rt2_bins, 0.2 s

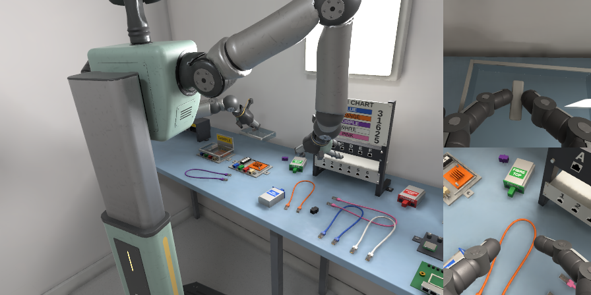R 344 -441 180, 62 35 -70, 50 -87 0, 33, tips 0 -26 145, 23 103 129, 0 25 147, -23 101 131. L 661 -75 130, 68 -16 -71, -29 -95 -6, 7, tips 0 13 145, 23 -85 142, 0 -12 147, -23 -82 143. Base. Camera -632 -690 660, 77 49 -40, 50 -86 -9

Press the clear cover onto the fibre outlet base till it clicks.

0 128 128 128 128 128 128 189 128 128 128 128 128 128 128 128 128 128 128 128 81 114 126 128 128 130 255 128 128 128 128 130 129 128 128 128 128 129 129 128 128 128
